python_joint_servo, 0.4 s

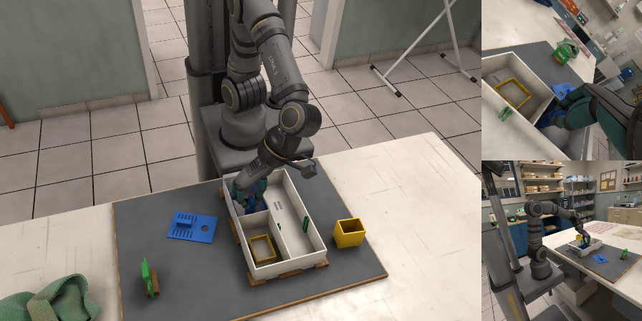R joints -14 -1 -13 116 -38 69 107, 404 -91 940, 3 4 -100, 0 -100 -4, 7, tips 13 29 105, 18 49 105, 3 49 105. Torso joints 452. Base. Camera 878 -263 1592, -66 21 -72, 29 96 1
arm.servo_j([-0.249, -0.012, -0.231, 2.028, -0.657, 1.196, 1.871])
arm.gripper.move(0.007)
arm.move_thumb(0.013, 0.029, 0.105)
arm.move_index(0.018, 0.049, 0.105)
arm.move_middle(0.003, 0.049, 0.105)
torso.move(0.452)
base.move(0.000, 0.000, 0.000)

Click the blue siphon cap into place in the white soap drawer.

arm.servo_j([-0.248, 0.001, -0.231, 2.040, -0.660, 1.174, 1.885])
arm.gripper.move(0.000)
arm.move_thumb(0.012, 0.037, 0.103)
arm.move_index(0.017, 0.046, 0.104)
arm.move_middle(0.004, 0.045, 0.103)
